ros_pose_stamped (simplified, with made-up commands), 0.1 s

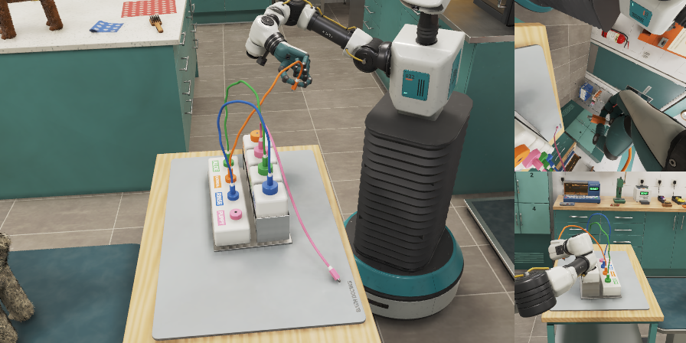R 497 -250 1111, 81 46 -36, -56 79 -25, 0, tips 17 36 105, 19 58 107, 6 44 63, -10 42 56, -22 41 52. Base. Camera 1703 375 1741, -70 -44 -57, -52 85 -3
pose: {position: {x: 0.4968, y: -0.2500, z: 1.1108}, orientation: {x: -0.316, y: 0.762, z: 0.070, w: 0.561}}
gripper: {position: 0.0001}
thumb: {thumb_x: 0.0167, thumb_y: 0.0359, thumb_z: 0.1046}
index: {index_x: 0.0186, index_y: 0.0577, index_z: 0.1073}
middle: {middle_x: 0.0061, middle_y: 0.0442, middle_z: 0.0627}
ring: {ring_x: -0.0097, ring_y: 0.0425, ring_z: 0.0564}
little: {little_x: -0.0217, little_y: 0.0409, little_z: 0.0515}
base: {forward: 0.0000, left: 0.0000, turn_left: 0.000}

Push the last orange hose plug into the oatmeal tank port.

pose: {position: {x: 0.5174, y: -0.2592, z: 1.1123}, orientation: {x: -0.271, y: 0.774, z: 0.077, w: 0.568}}
gripper: {position: 0.0003}
thumb: {thumb_x: 0.0206, thumb_y: 0.0593, thumb_z: 0.0892}
index: {index_x: 0.0238, index_y: 0.0344, index_z: 0.0896}
middle: {middle_x: 0.0061, middle_y: 0.0442, middle_z: 0.0626}
ring: {ring_x: -0.0099, ring_y: 0.0419, ring_z: 0.0566}
little: {little_x: -0.0213, little_y: 0.0409, little_z: 0.0515}
base: {forward: -0.0001, left: -0.0002, turn_left: 0.000}
